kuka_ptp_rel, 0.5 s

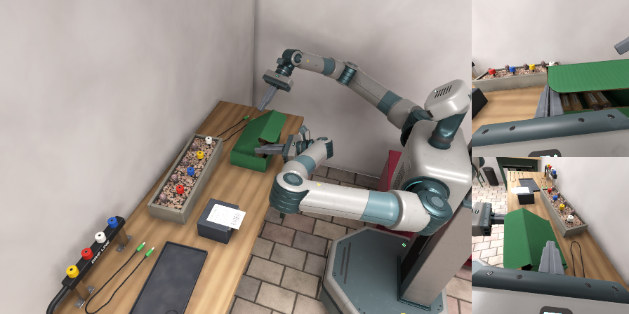R joints 95 45 -71 90 -69 65 -21, 713 -134 982, 30 71 -63, 92 -39 0, 0. L joints 102 22 -102 129 -156 103 110, 665 49 907, 96 2 -27, 3 -100 4, 2. Torso joints 458. Base. Camera 383 1037 1769, 27 -70 -66, -94 -35 -1

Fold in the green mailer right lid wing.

R: PTP_REL {A1 -1.69, A2 -3.72, A3 -0.60, A4 0.40, A5 -0.68, A6 -1.09, A7 -0.83}
R: GRIP(0.2)
L: PTP_REL {A1 0.02, A2 -0.02, A3 0.01, A4 0.05, A5 0.01, A6 0.06, A7 0.02}
L: GRIP(0.1)
